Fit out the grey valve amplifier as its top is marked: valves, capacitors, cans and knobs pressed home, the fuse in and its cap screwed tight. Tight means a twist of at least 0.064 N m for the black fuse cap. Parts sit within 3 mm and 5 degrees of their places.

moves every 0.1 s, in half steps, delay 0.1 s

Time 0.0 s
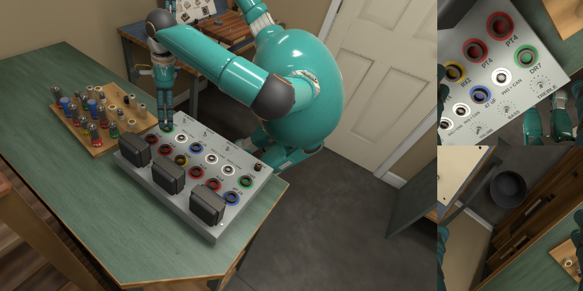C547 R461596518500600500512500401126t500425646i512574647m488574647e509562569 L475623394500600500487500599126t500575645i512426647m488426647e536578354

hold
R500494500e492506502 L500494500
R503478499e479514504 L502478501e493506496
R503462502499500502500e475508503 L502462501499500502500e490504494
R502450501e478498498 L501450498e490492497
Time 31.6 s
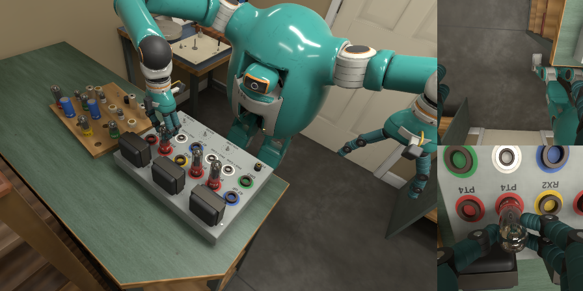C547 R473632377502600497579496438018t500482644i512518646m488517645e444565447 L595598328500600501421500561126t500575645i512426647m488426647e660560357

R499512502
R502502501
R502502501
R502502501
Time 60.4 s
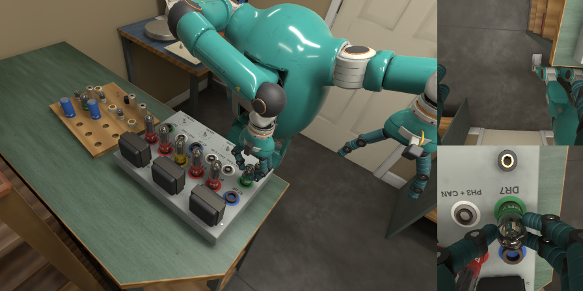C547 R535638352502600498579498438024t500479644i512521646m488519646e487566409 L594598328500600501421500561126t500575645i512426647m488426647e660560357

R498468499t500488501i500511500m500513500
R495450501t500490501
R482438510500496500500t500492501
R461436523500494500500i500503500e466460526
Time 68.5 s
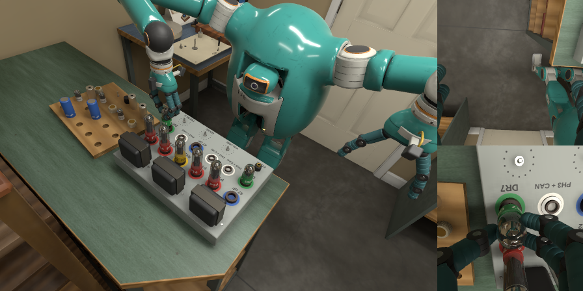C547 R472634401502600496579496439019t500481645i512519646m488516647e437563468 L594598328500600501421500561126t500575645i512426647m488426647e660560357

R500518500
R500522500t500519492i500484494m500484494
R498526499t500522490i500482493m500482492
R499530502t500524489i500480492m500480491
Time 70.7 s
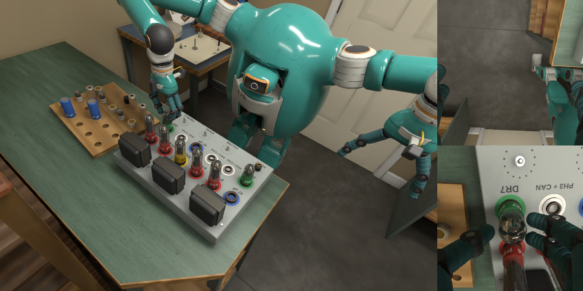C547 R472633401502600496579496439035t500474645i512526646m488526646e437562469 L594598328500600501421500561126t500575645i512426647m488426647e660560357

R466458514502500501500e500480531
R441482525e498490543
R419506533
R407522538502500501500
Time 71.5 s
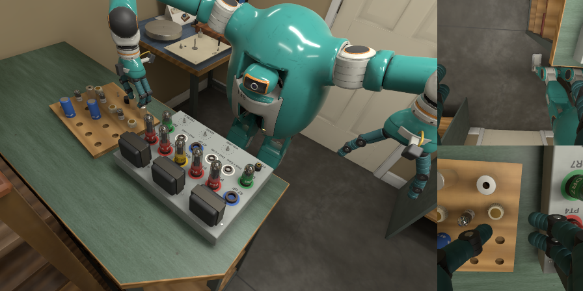C547 R442633414501600499579499438037t500472645i512527647m488527646e435565489 L594598328500600501421499561126t500575645i512426647m488426647e660560357

R421548532
R443544522501500503500
R468540514
R487524506
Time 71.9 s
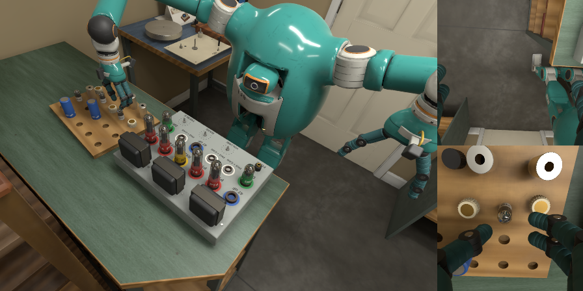C547 R428643420500600500579500438037t500472645i512527647m488527646e435568492 L594598328500600501421500561126t500575645i512426647m488426647e660560357

hold
R500500500
hold
R500502500t500504500i500496500m500497500
R503516499t500505500i500495500m500496500
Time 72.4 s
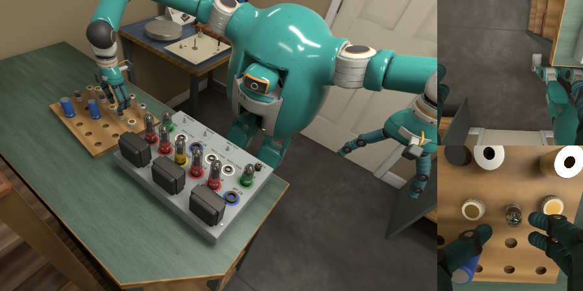C547 R427645420500600500579500438037t500473645i512527647m488527646e435568492 L594598328500600501421500561126t500575645i512426647m488426647e660560357

R504530498t500505500i500495500
R503532499t500505500i500495500m500496500
R500526500t500505500i500495500m500496500
R502522501t500505500i500495500m500496501
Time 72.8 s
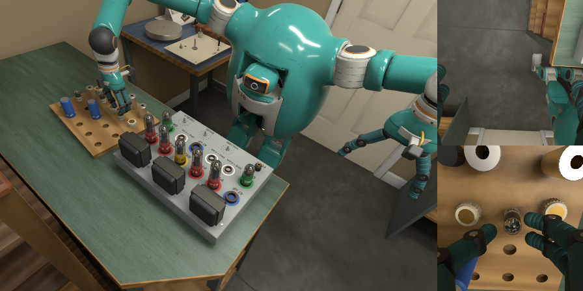C547 R427650420500600500579500438026t500479645i512521647m488522646e434571491 L594598328500600501421500561126t500575645i512426647m488426647e660560357

R500518500t500505500i500495500m500496501
Rt500505500i500495500m500496500
Rt500505500i500495500m500494500
R500500500t500505500i500495500m500494500
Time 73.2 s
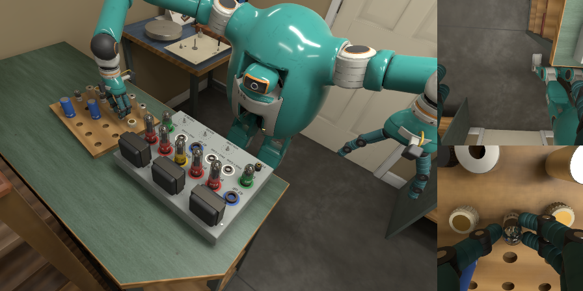C547 R427653420500600500579500438015t500484646i512516647m488518647e434572491 L594598328500600501421500561126t500575645i512426647m488426647e660560357

Rt500499500i500500499m500495500
Ri500500499
Rt500511495i500491496m500493497
Rt500521490i500484494m500487494
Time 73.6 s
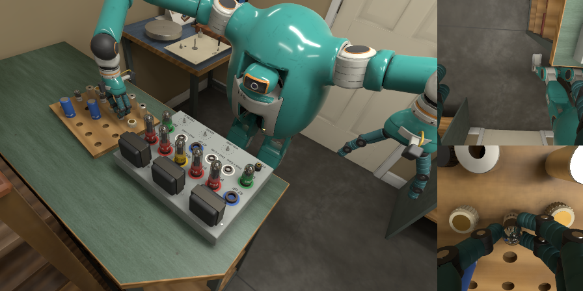C547 R427653420500600500579500438014t500484646i512515647m488514647e434572491 L594598328500600501421500561126t500575645i512426647m488426647e660560357

Rt500521490
R500496500t500519491i500485494
R500476500t500518492i500484494m500488495
R500450500
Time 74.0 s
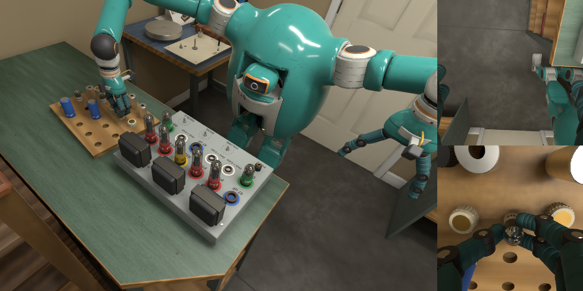C547 R427653420500600500579500438009t500487645i512514646m488513646e434571491 L594598328500600501421500561126t500575645i512426647m488426647e660560357

R500424500
R500404500e509464508
R505396496
R514398492501498498500
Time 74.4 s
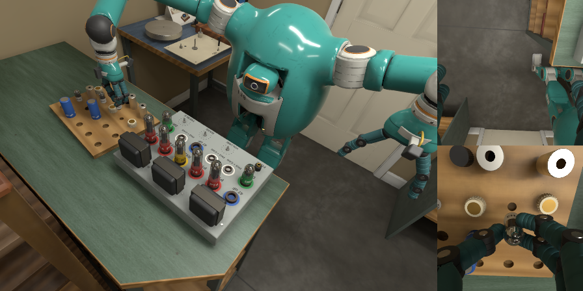C547 R427635420500600499579500438009t500487645i512514646m488513646e436564494 L594598328500600501421500561126t500575645i512426647m488426647e660560357

R536418479501492498500t500519491i500483493m500486494
R559440463500484500500t500520490i500482493m500485493
R578468451500480500500t500521489i500481492m500484493
R589488444501478498500e501488440
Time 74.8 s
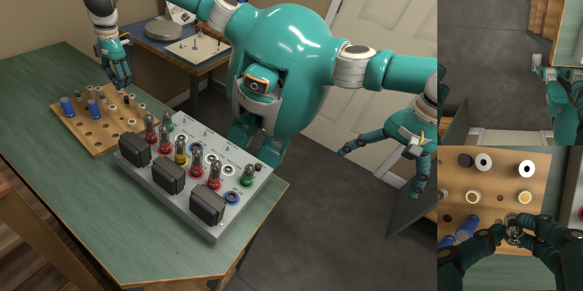C547 R437619414500600499583500445009t500487645i512514646m488512646e436561488 L594598328500600501421500561126t500575645i512426647m488426647e660560357

R593502441501478498500e503488432
R592504443500480500500e506492427
R591506445498478499500e509496426
R592506443498478499500e514496422
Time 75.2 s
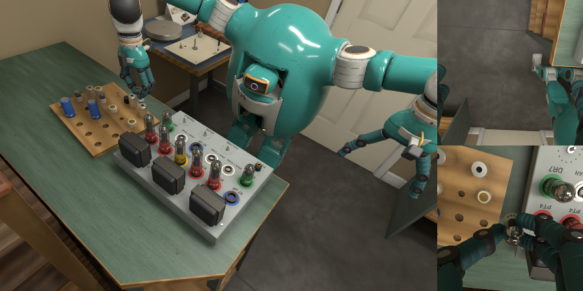C547 R457619402500600500591500459009t500487645i512514646m488512646e438559472 L594598328500600501421500561126t500575645i512426647m488426647e660560357

R592508443499478497500e519498418
R593506441499478497500e523502414
R592506443498478499500e530500415
R592506443498478499500e536500417
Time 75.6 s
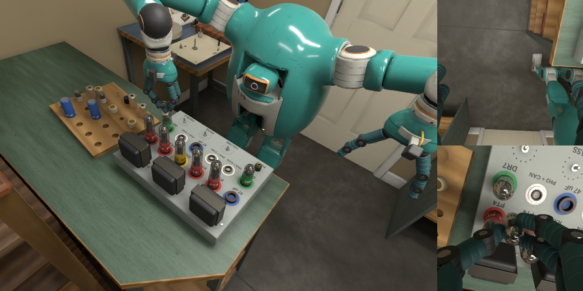C547 R477621390502600500597498475009t500488645i512514646m488512646e443558454 L594598328500600501421500561126t500575645i512426647m488426647e660560357

R590506442498478499500e542500418
R589506444498478499500e546504418
R592508443498478499500e553506420
R592508443498478499500e559506424
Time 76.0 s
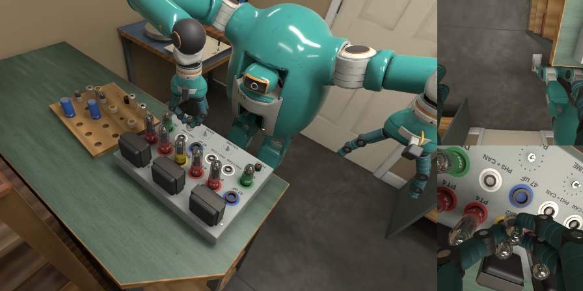C547 R496622377502600499600498491009t500488645i512514646m488512646e453559436 L594598328500600501421500561126t500575645i512426647m488426647e660560357

R592512443498478499500e565508427
R587522447498480499500
R574544454498482499500
R559558463498486499500
